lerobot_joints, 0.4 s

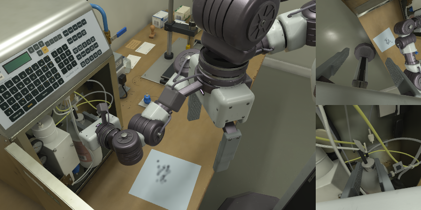R joints 67 15 -95 53 22 -93 -88, 752 -302 228, 54 -82 -19, -84 -55 -2, 33. L joints 137 4 -118 80 -78 50 159, 510 44 466, 0 0 -100, 0 -100 0, 104. Torso joints 806. Camera 673 290 817, -21 -69 -70, -96 28 1
{"right_j1.pos": 67.3, "right_j2.pos": 15.5, "right_j3.pos": -94.7, "right_j4.pos": 53.4, "right_j5.pos": 21.7, "right_j6.pos": -93.1, "right_j7.pos": -88.2, "right_grip.pos": 32, "left_j1.pos": 137.1, "left_j2.pos": 3.9, "left_j3.pos": -117.8, "left_j4.pos": 79.5, "left_j5.pos": -77.6, "left_j6.pos": 50.0, "left_j7.pos": 159.4, "left_grip.pos": 100, "t1.pos": 805.9}

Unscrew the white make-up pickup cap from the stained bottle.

{"right_j1.pos": 69.0, "right_j2.pos": 26.2, "right_j3.pos": -102.1, "right_j4.pos": 70.9, "right_j5.pos": 23.8, "right_j6.pos": -85.1, "right_j7.pos": -87.9, "right_grip.pos": 0, "left_j1.pos": 137.1, "left_j2.pos": 3.5, "left_j3.pos": -118.2, "left_j4.pos": 78.9, "left_j5.pos": -77.6, "left_j6.pos": 50.4, "left_j7.pos": 158.8, "left_grip.pos": 100, "t1.pos": 805.0}
